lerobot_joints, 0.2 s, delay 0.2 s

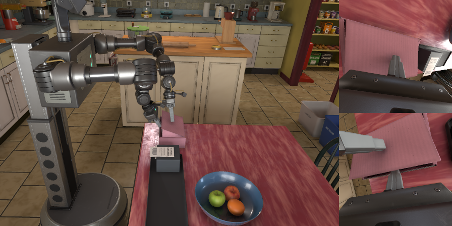R joints 96 0 -122 108 -54 -30 15, 500 0 88, 42 17 -89, 2 -98 -17, 0. L joints 93 16 -113 92 -41 0 -11, 570 18 112, 15 -42 -90, 2 -90 43, 0. Torso joints 715. Base. Camera 553 -1214 832, 0 88 -48, 100 2 3
{"right_j1.pos": 96.5, "right_j2.pos": 0.0, "right_j3.pos": -121.8, "right_j4.pos": 108.0, "right_j5.pos": -54.4, "right_j6.pos": -29.5, "right_j7.pos": 15.4, "right_grip.pos": 0, "left_j1.pos": 92.8, "left_j2.pos": 16.0, "left_j3.pos": -113.4, "left_j4.pos": 91.7, "left_j5.pos": -41.0, "left_j6.pos": -0.3, "left_j7.pos": -11.1, "left_grip.pos": 0, "t1.pos": 714.9, "forward.pos": 0.0, "left.pos": 0.0, "turn_left.pos": 0.0}

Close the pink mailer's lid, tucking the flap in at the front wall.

{"right_j1.pos": 99.1, "right_j2.pos": -0.3, "right_j3.pos": -122.5, "right_j4.pos": 117.7, "right_j5.pos": -57.8, "right_j6.pos": -32.9, "right_j7.pos": 24.9, "right_grip.pos": 0, "left_j1.pos": 91.4, "left_j2.pos": 15.9, "left_j3.pos": -113.9, "left_j4.pos": 91.7, "left_j5.pos": -40.3, "left_j6.pos": -1.5, "left_j7.pos": -11.5, "left_grip.pos": 0, "t1.pos": 714.3, "forward.pos": 0.1, "left.pos": 0.0, "turn_left.pos": 0.0}
